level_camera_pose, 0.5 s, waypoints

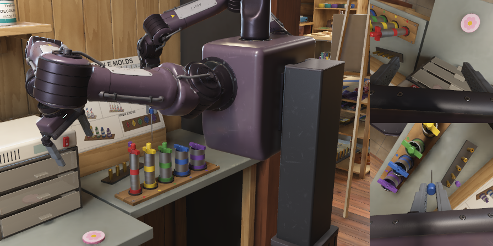R -115 407 1501, 0 100 0, -100 0 -2, 15. L -295 414 1159, 24 91 34, -47 41 -78, 110. Base. Camera 654, 0 29 96, 100 1 0
R471602625500600500400500498015 L426604540524591534453541422110 B500500500

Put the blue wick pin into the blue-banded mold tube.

R496603625500600500400500499000 L426604540524591533453541422110
